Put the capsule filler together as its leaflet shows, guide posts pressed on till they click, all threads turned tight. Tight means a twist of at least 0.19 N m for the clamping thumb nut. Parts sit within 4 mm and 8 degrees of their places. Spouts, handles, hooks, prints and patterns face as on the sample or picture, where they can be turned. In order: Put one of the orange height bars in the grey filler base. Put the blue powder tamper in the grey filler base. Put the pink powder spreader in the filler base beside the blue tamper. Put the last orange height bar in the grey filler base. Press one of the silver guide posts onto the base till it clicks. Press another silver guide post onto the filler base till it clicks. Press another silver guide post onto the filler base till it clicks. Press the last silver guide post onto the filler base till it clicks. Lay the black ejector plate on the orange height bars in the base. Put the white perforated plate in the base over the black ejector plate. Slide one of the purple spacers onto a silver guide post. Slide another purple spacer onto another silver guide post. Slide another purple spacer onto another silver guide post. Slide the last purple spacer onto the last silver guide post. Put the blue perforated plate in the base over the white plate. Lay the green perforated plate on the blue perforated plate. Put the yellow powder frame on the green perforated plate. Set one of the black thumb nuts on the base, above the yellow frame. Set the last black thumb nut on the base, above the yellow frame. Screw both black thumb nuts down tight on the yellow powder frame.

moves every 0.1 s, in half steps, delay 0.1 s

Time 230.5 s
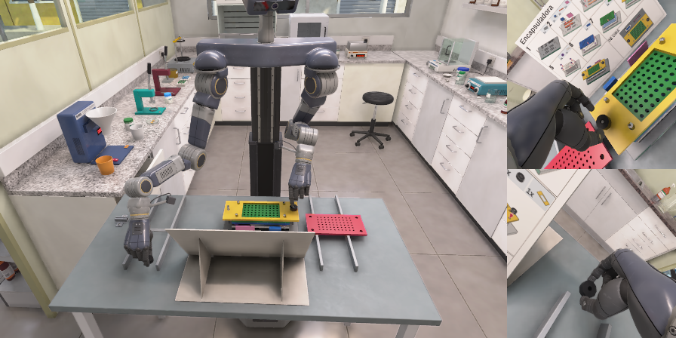C532 R412692434500600499512499401014t515526624i515565625m507545563r490542556l478542551e439657531 L536678484500600500531500595021t515478624i516427625m506456574r490460566l479461559e548653580

R540456589503480499500
R549460588500480500500 L502500501499498502500
R559464583500478500500
R567470578503478499500 L501500503500500500500
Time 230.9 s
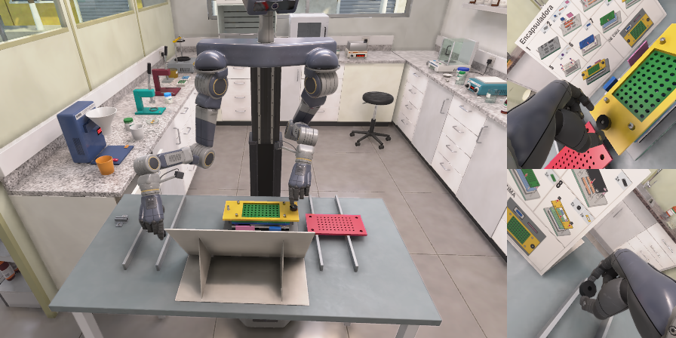C532 R422683453500600499526499403014t515526624i515565625m507545563r490543556l478542551e447661542 L536678483499600500530501595024t515480624i516426625m506456575r490460566l479461559e547653580

R578478571503478499500
R585484563503478499500
R593490555503478499500
R597494550501480498500
